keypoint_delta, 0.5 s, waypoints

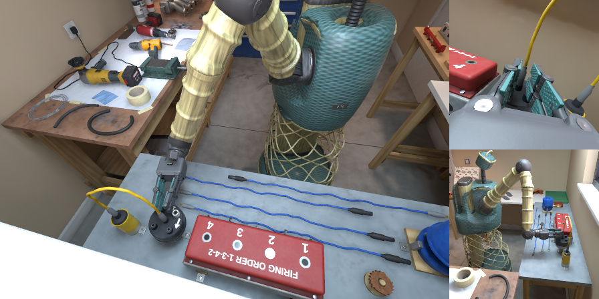R -220 549 241, -8 1 -100, -100 0 8, 20. Base. Camera 1536, -6 79 61, 100 8 0

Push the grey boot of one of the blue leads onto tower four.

R509421622521550504481550506 B500500500
